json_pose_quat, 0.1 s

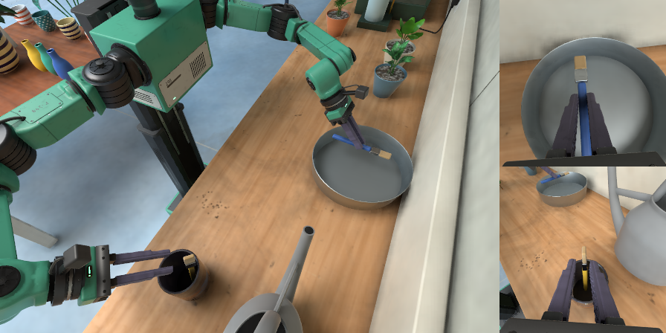R 390 -457 1089, 48 60 -63, 72 -69 -11, 21. L 644 82 991, 66 -9 -74, -7 -100 6, 13. Camera 629 -470 1584, -33 47 -82, 88 48 -8
{"right": {"position": [0.390, -0.457, 1.089], "rotation": [0.213, -0.841, -0.331, -0.372], "gripper": 0.021}, "left": {"position": [0.644, 0.082, 0.991], "rotation": [0.039, 0.934, -0.023, 0.355], "gripper": 0.013}}

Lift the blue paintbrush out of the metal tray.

{"right": {"position": [0.390, -0.448, 1.109], "rotation": [0.253, -0.862, -0.277, -0.339]}, "left": {"position": [0.619, 0.055, 1.024], "rotation": [0.083, 0.929, -0.053, 0.358], "gripper": 0.000}}
